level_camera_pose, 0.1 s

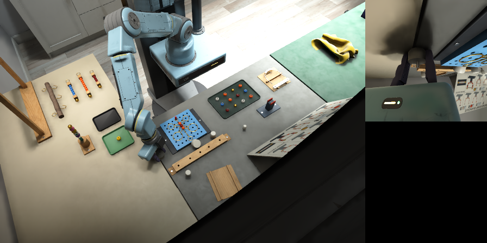R -146 885 411, 29 94 -16, 46 1 89, 32. Camera 900, -6 85 52, 100 7 0
R464721353529594484546501589032

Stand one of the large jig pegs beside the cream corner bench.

R462716353529594484545501589000
